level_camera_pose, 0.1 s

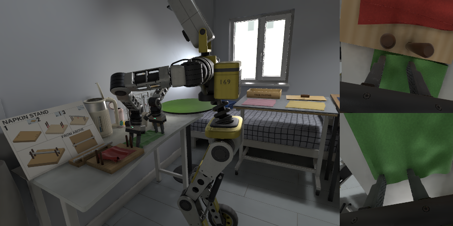R -100 475 1230, 7 99 11, -83 0 56, 40. L -234 474 1032, -14 97 -22, -83 0 56, 40. Base. Camera 1240, -2 28 96, 100 7 0
R475619558507599511417500556040 L442619508486597478417500556040 B500500500

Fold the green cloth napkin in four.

R475616558508599511417500556040 L442616508486597478417500556040
